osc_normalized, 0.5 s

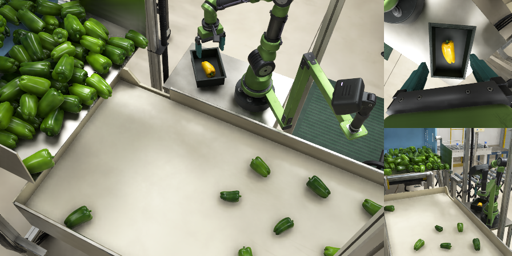R 141 -186 664, -1 10 -100, 100 9 0, 94. Camera 637 961 1974, -19 -51 -84, -95 32 2

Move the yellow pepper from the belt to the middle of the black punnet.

done
